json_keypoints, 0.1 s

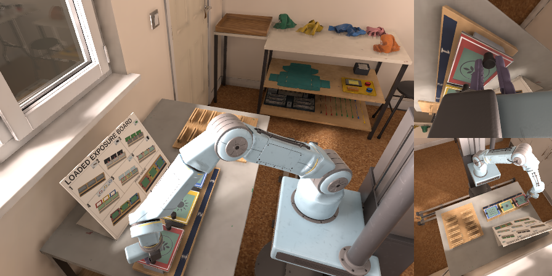R 535 351 818, 0 1 -100, 75 67 0, 20. Base. Camera 244 689 1665, 24 -72 -65, -95 -30 -1
{"arm": {"points": [534.9, 350.5, 938.2, 519.9, 337.8, 818.2, 549.9, 364.6, 818.3]}, "base": [0.0, 0.0, 0.000]}

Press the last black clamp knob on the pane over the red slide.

{"arm": {"points": [535.7, 350.2, 931.2, 528.1, 343.9, 811.2, 543.1, 357.2, 811.3]}}
